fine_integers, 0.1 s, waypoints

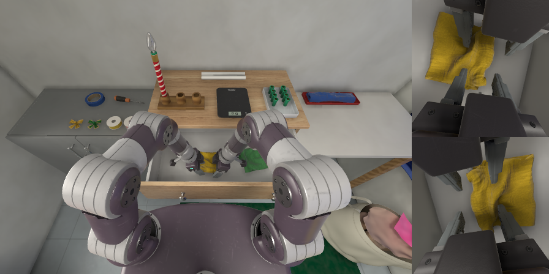R 376 -48 20, 0 31 -95, 100 -3 -1, 66. L 381 22 23, 1 -37 -93, -100 0 -1, 50. Base. Head 0 55. Camera 15 0 819, 57 0 -82, 0 -100 0
37637,-4841,2044,-20872,-20131,-3132,6623,38097,2241,2286,20097,-20202,3979,5007,0,0,0,9,9610

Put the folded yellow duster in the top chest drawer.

37699,-5248,6625,-20894,-20190,-3221,6623,38142,2667,6819,20100,-20200,3987,5007,3,27,0,34,9607
